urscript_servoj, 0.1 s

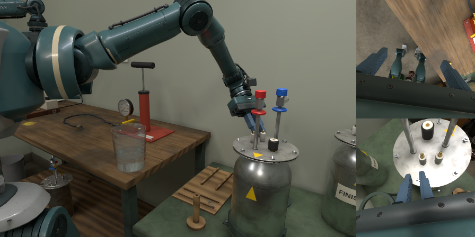R joints -5 116 -52 78 102 -78 -45, 98 -733 981, -66 -21 -72, -31 95 1, 16. L joints 118 12 -97 72 -63 98 -120, 484 27 1175, 0 0 -100, 0 -100 0, 110. Torso joints 415. Base. Camera -553 -408 1231, 95 -11 -29, -11 -99 0
servoj([-0.0813, 2.0314, -0.9111, 1.3566, 1.7820, -1.3556, -0.7793]) # right
rq_move(218) # right
servoj([2.0665, 0.2126, -1.6924, 1.2624, -1.1052, 1.7057, -2.0897]) # left
rq_move(0) # left
set_torso([0.415])
set_base([0.000, 0.000, 0.0000])

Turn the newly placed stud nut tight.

servoj([-0.0861, 2.0254, -0.9040, 1.3508, 1.7796, -1.3582, -0.7792]) # right
rq_move(255) # right
servoj([2.0659, 0.2087, -1.6928, 1.2579, -1.1054, 1.7066, -2.0905]) # left
set_base([0.000, 0.000, -0.0002])
